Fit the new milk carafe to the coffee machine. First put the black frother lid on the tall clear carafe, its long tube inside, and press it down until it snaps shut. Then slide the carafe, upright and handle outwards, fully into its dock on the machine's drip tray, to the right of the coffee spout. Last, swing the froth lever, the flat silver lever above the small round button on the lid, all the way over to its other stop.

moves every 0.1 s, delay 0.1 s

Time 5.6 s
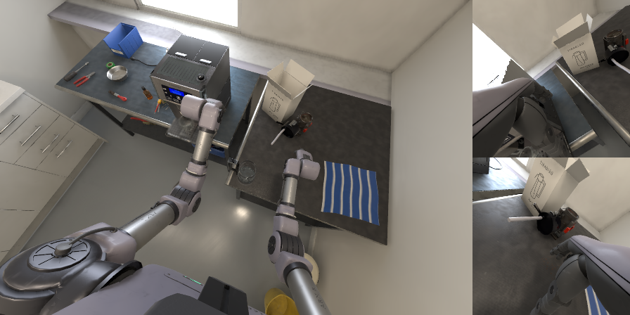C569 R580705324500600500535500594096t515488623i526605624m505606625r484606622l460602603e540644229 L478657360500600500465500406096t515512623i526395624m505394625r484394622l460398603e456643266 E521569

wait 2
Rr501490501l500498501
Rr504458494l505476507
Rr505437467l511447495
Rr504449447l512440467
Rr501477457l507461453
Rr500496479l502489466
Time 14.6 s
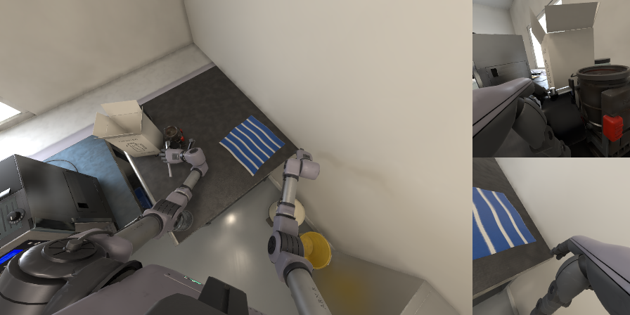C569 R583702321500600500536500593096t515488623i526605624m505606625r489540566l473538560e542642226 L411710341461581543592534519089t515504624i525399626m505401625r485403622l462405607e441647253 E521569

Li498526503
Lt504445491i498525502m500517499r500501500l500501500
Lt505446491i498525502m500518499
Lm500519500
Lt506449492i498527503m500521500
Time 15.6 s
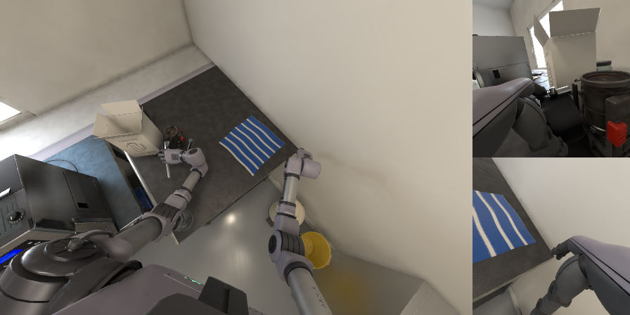C569 R583701322496600500538502593096t515488623i526605624m505606625r489540566l473538560e543641227 L411706339461581543592534520086t513500625i525400626m505399625r485404622l462406607e440648250 E521569

R497486511501504513500 L511465491497502497500
R496484512501504514500 L522478495490505490500
R495481513501504516500 L532495501485508484500
R493479513500504516500 L537512507484510481500
R492476514500503517500 L542521509484513479500
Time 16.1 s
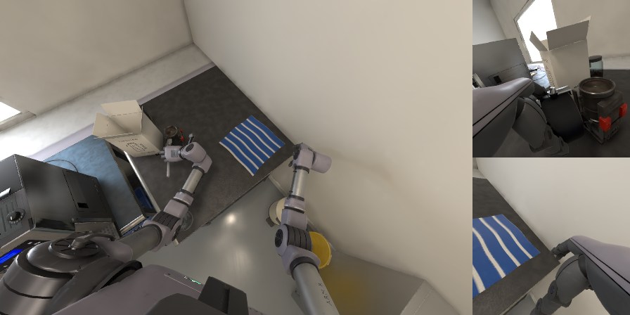C569 R579692329468595503543512589096t515488623i526605624m505606625r489540566l473538560e549638233 L425697336484594530599516504086t514500625i525400626m505399625r485404622l462406607e442650243 E521569

R492476513501502517500 L545520510485514479500
R491474512501501516500 L549517509486516479500
R490473512500501516500 L552512509488517479500
R491473510500500515500 L552507508491518480500
R491472509500499515500 L555504508492519479500
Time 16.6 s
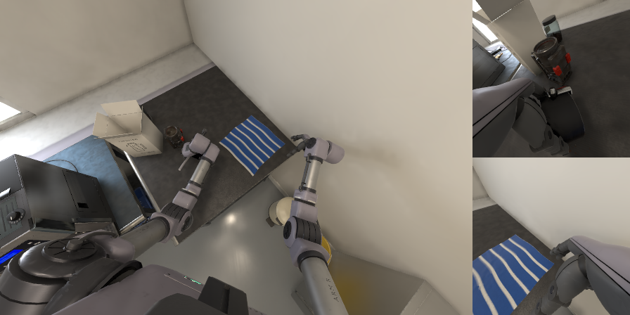C569 R573677335442581505540523589096t515488623i526605624m505606625r489540566l473538560e555633238 L453706340526596505594476475086t514500625i525399626m505399625r485404622l462406607e450647251 E521569

R491471508500498514500 L556500507494519479500
R490470508500498513500 L555495507496519480500t507449492m499521500
R491470506500497513500 L555491506497519480500
R492471505500497512500 L554488505498519481500
R492472504500497511500 L554484505500519481500
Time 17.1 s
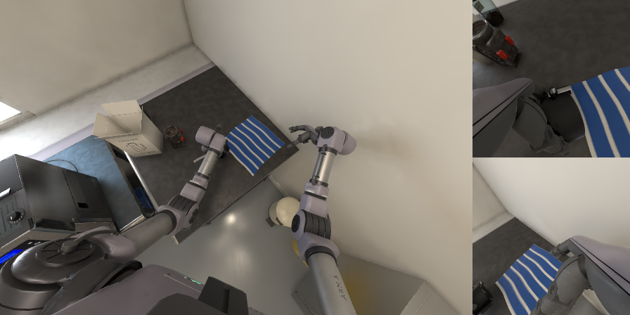C569 R567661339424565502529532590096t515488623i526605624m505606625r489540566l473538560e561629243 L485702342557580481564442449086t516500625i525399626m505399625r485404622l462406607e457644257 E521569

R493476503500497509500 L553481503502518481500
R495482502500497507500 L552478502503518481500
R497487501500497505500 L551475502504518481500
R498491501500498504500 L549472502505518480500
L547470500506517481500t504449492m499520500
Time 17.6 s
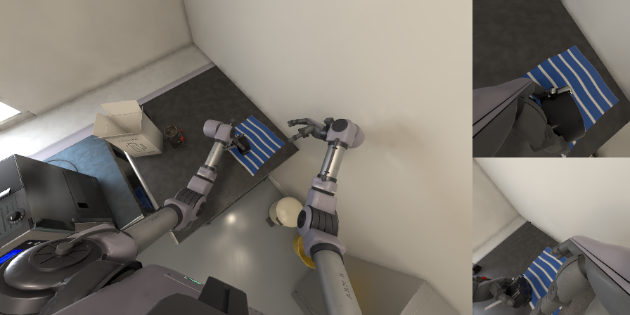C569 R565651340417556498521535591096t515488623i526605624m505606625r489540566l473538560e563626245 L511691342571561464525431432086t516500625i525399626m505399625r485404622l462406607e462641262 E521569

R499500500 L546467499507516481500
L544465499508515481500
L540466499508514482500
R500500500 L534468499507512485500
L525475498506508488500
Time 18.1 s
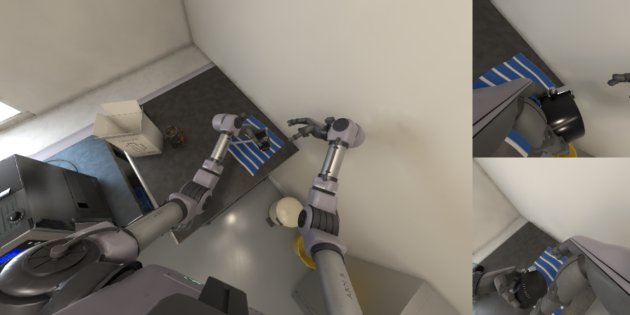C569 R564651340416555498521535591096t515488623i526605624m505606625r489540566l473538560e564626245 L537671341576540448477442422086t516500625i525399626m505399625r485404622l462406607e469636267 E521569

L517482498504506491500
L511489498502504494500
L505494500
hold
hold
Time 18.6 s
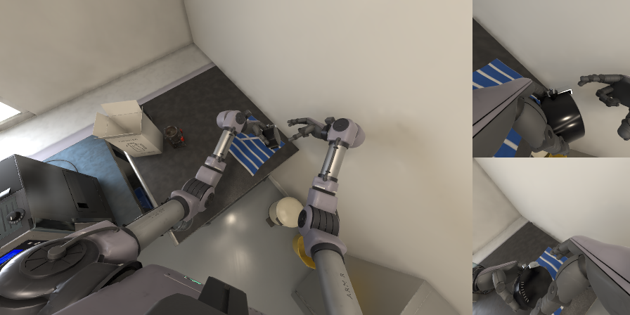C569 R564651340416555498521535591096t515488623i526605624m505606625r489540566l473538560e564626245 L542665340576535445468448421086t515500625i525399626m505399625r485404622l462406607e471634269 E521569

R497505500501501500500
R493510499
R487514499
R484515500501500501500 Lt504449492i498528503m499521500
R482515500
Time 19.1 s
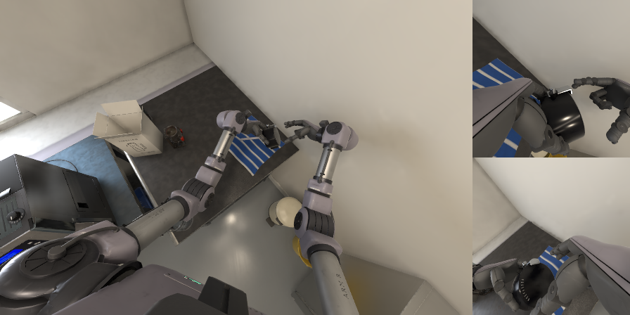C569 R559656340416554500521534592096t515488623i526605624m505606625r489540566l473538560e560628243 L542665340576535445468448421086t515500625i525399626m505399625r485404622l462406607e471634269 E521569

R481513499
R483511500
R485509500
R489507500
R493505500
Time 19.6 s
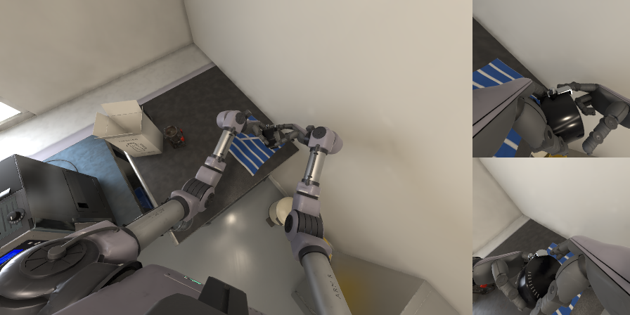C569 R551662339416554500521534592096t515488623i526605624m505606625r489540566l473538560e553631242 L542665340576535445468448421086t514500625i525399626m505399625r485404622l462406607e471634269 E521569

R496503500
hold
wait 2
Rt500503501i500497501m500497500
Rt500507501i499493501m500493500
Rt500510501i499490501m500490500
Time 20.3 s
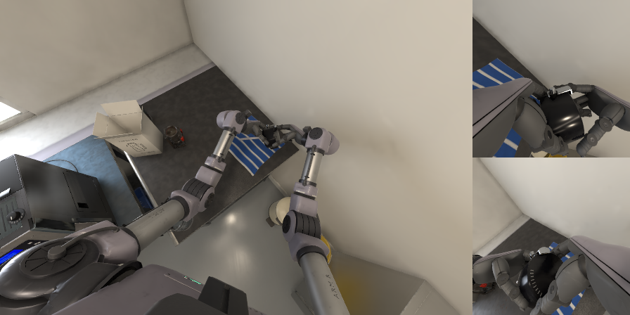C569 R550663339416554500521534592096t515489623i526604625m505605625r489540566l473538560e553631242 L542665340576535445468448421086t514500625i525399626m505399625r485404622l462406607e471634269 E521569

Rt500509501i500501500m500489500
Rt500499500m500490500 Lt507450492m499522500
Rt500519502i499489501m500493500r500500499l500500499
Rt501541500i498473503m500484500r500500497l500500497
Rt503558493i497468501m500476498
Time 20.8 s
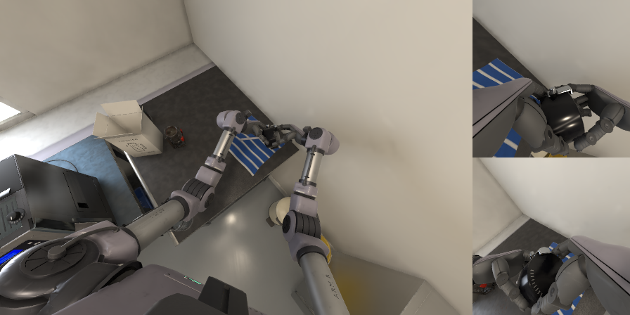C569 R550663339416554500521534592087t515495624i525598626m505597625r489540565l473538559e553631242 L542665340576535445468448421086t515500625i525400626m505399625r485404622l462406607e471634268 E521569

Ri498473501m500475497r500500497l500500497
Rt504555491i498472500m500473496r500500497l500500498
Ri498471500l500500498
Ri498471500r500500497l500500498
hold
Rt504554492r500501497l500501498 Lt502474500i499514503m499511501
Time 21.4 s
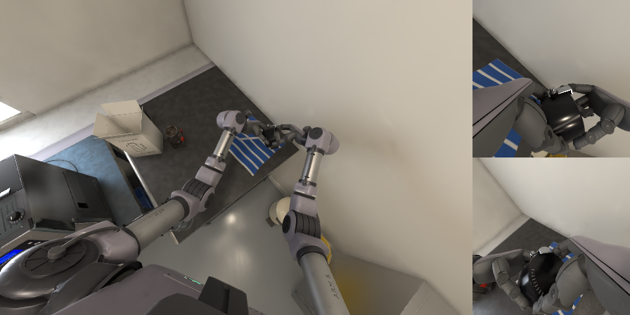C569 R550663339416554500521534592084t515498624i525597625m505597625r489540559l473538554e553631242 L542665340576536445468448421086t515500625i525399626m505399625r485404622l462406607e471634268 E521569

Lt499500500i500501500m500501500
Lt500501500i500500501m500499500r500499500l500499500
Rr500501498l500501498 Li500501500
Lt500500501i500501500r500498500
R501499501 L500500500i500501500m500499500r500498500l500499499
Lt500503500m500497500r499494500l499496498
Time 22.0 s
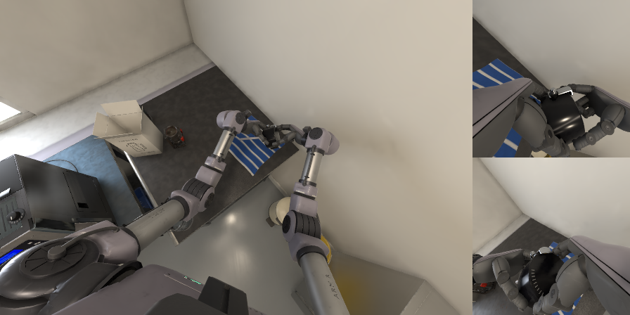C569 R550663339416554499521534592084t514497624i525597626m505597625r488542556l472539552e553631242 L542665340576536446468448421091t515503625i526397625m505397625r485403622l462405607e471634269 E521569

Lt501507498i500499500r499493500l499497499
Lt501509497i500498499r499493500l500499500
Lt500507498m500499500l499497499
Lt500503499i500498499l499496498
Rt507555492r500501500l500501500 Li500498499
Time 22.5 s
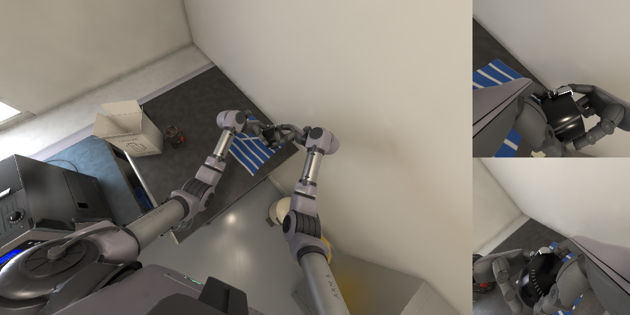C569 R550663339416554499521534592084t513498624i525597626m505597625r488542556l472539551e553631242 L542665340576535445468448421096t516512623i526396625m505394625r484394622l461401605e471634269 E521569

hold
hold
Li500497499
hold
hold
